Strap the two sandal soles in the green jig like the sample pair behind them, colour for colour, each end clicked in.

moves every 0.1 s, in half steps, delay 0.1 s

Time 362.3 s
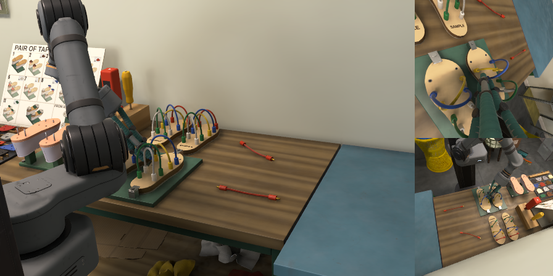C523 R451635548561579495579439496014e424540509

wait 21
R502506501
R502510501
R500512500e502510501
R500510500499500502500e503510502
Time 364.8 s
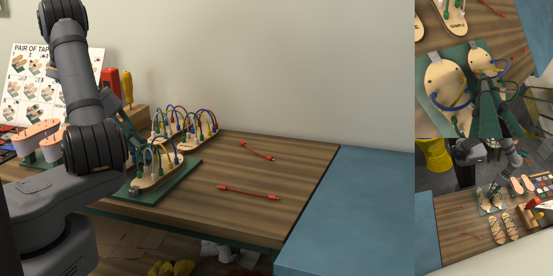C523 R451637548561579495579439496014e424541509

R501510498e502508504
R500510500
hold
hold
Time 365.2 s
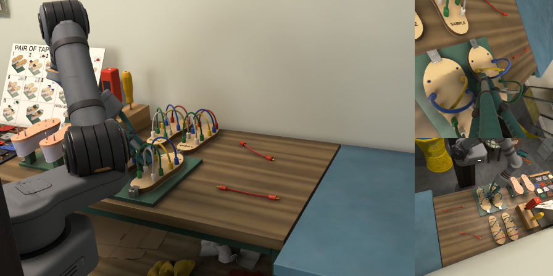C523 R451639548561579494579439496014e424542510

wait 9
R502506501
hold
R502508501
R502510501500500500500
R504516501
R504524501
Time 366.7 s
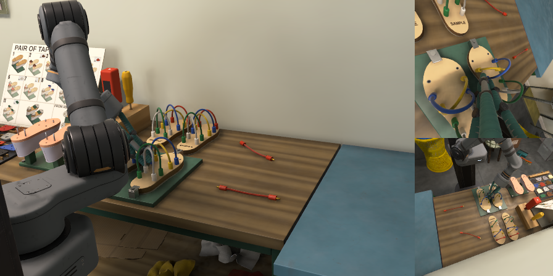C523 R451639548561579494579438496014e423543510

R504530501
R506534502
hold
R506530502
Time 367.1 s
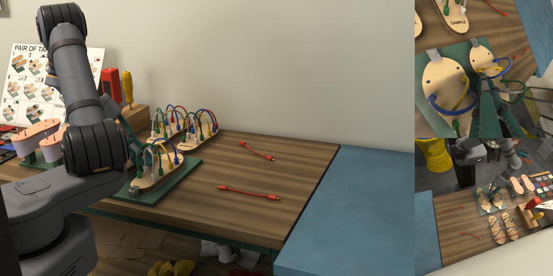C523 R451641548563578495577437495014e422544511

hold
hold
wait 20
R504516501
R502506501
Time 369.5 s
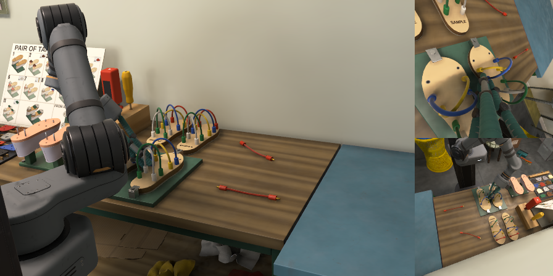C523 R451641548563578495577437495014e422545511

R502502501
R502498501
hold
hold
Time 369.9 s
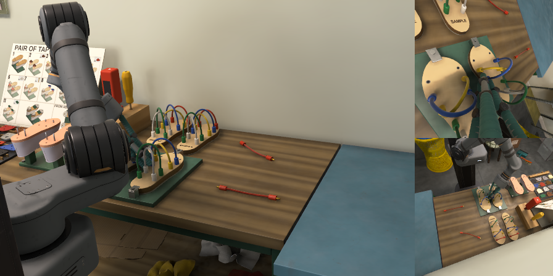C523 R451641548561579494579439496014e423544510

hold
hold
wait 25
R502498501500500500510
R502498501500500500506
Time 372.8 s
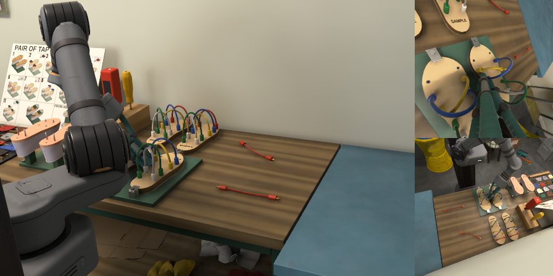C523 R451641548560580494579439496014e424543510

hold
hold
R500494500
R498472499
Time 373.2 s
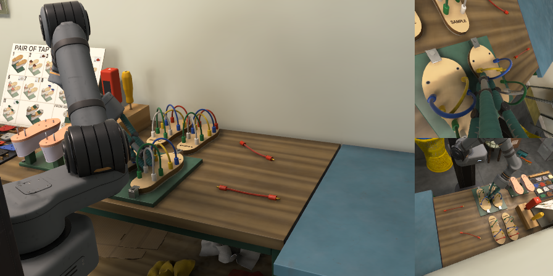C523 R452640548560580494579439496020e424543510

R498446499503500500508
R500420497506502502500
R506402499511504505514
R517400504519508511500
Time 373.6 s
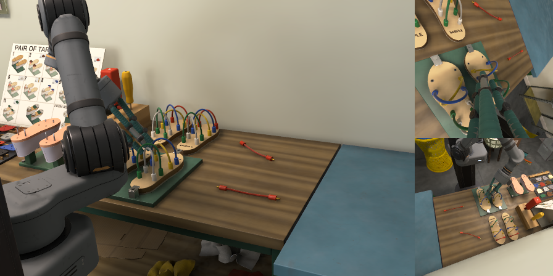C523 R451630548560580496580440494026e425538505

R534418511527514517503
R557460520539520525500
R573502529547524530500
R579530533549526534500
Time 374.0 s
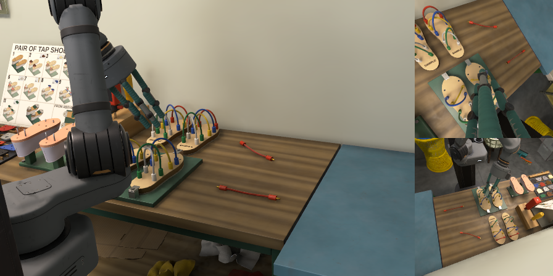C523 R458613551549587508585454475036e436529491

R580544536549526539500
R578548535548524543500
R575546533545524544500
R567540530539522539500e568526479
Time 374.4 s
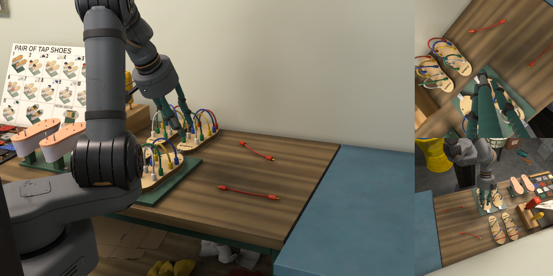C523 R477623559525590535584497446036e452529481

R561538528533518537500e569540482
R558536526531516536500e567552481
R559534524529516535500e565570480
R556534524528516537500e562582475
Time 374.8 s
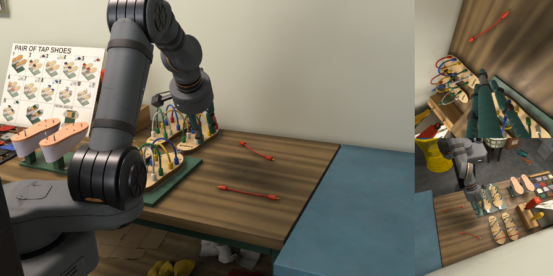C523 R490631565508585553572532438036e466536478

R560536529529516542500
R570538536532516549500
R582536540534518556500
R589528540535518558500
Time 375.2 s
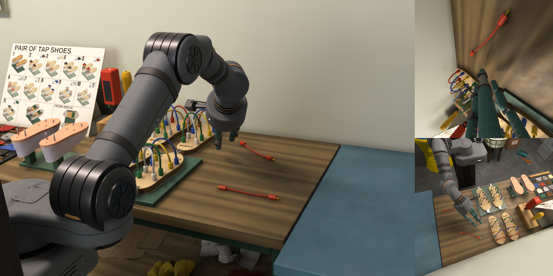C523 R504638572491572569548564440036e481555475

R581518534531514551500
R561512528521510539500
R535506517514506525500
R514504507
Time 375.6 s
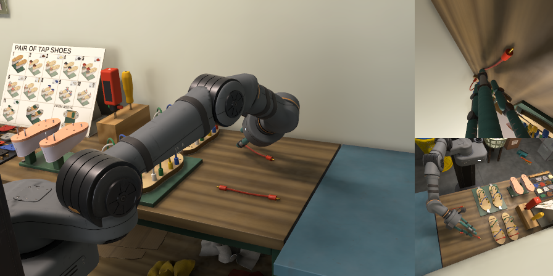C523 R519642578476553581517585450036e499577478

R504502501503502502500
hold
hold
hold
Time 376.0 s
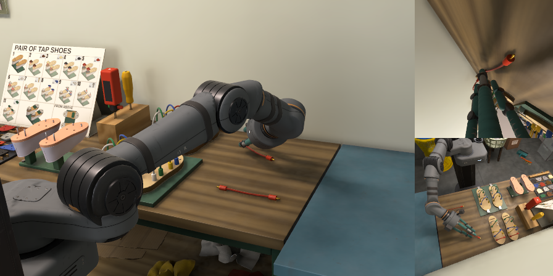C523 R520642579476550583514586452036e501581478

hold
R494508520500494500495
R488516538500490500489
R484522547500492500500
R488520538500496500494
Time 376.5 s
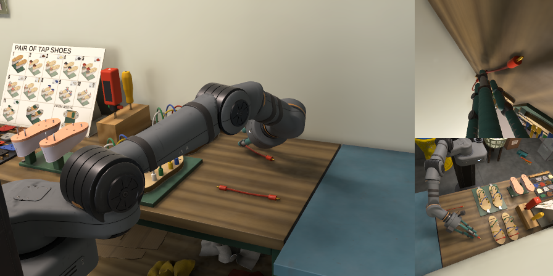C523 R519644582472550582516587452028e502584482

R494514520
R498512506
R500508500
R500506500500500500500
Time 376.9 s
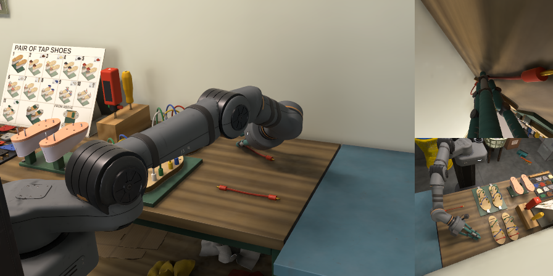C523 R517647588470550581517586453022e502588487

hold
R500506500500500500478
hold
hold
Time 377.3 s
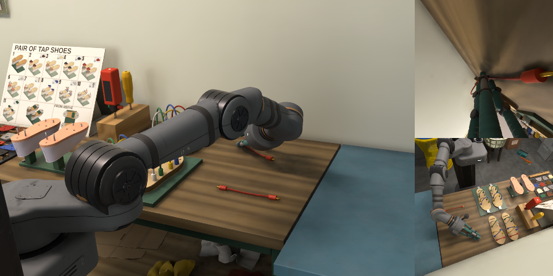C523 R517647588470549582516587454022e502588487

hold
hold
hold
hold
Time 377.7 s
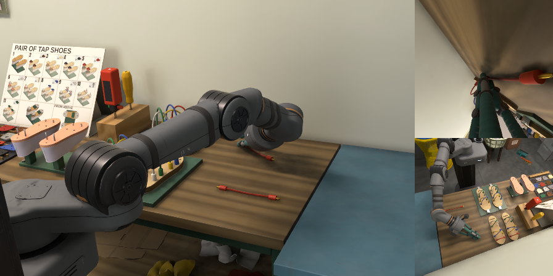C523 R517648588470549582516587453015e502588487

hold
hold
hold
hold
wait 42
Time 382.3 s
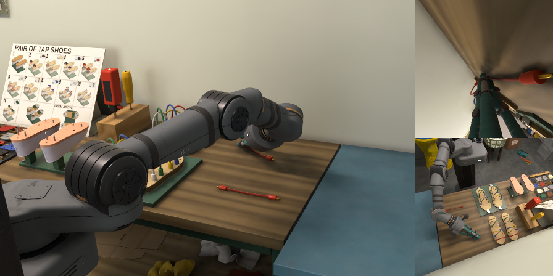C523 R517648588471549582516587453014e502588487

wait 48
R497478498495498497500
R492452494490496490500
R480426486478490480500
R469412478465484470500
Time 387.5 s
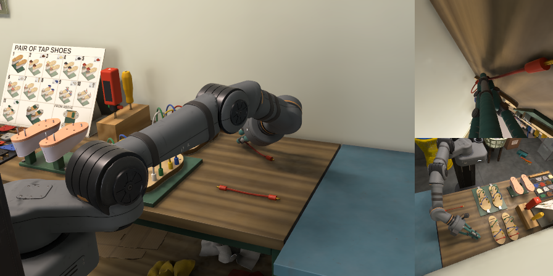C523 R517643587471553580520585451014e501582487

R458410473456480465500
R451418466455478464500
R443436456452478467500
R433456446450476467500e428442540
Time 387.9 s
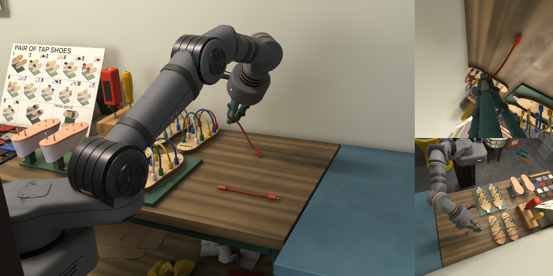C523 R510626583476575562542565437014e490558491

R423478439448472469500
R418490436448472473500
R415498433448472476500
R418500436450472480500
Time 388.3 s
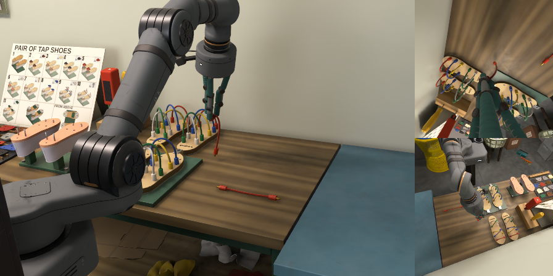C523 R493618569489597524569524431014e475547499

R433500449459478486500
R450502463470484491500
R473502479481492496500
hold
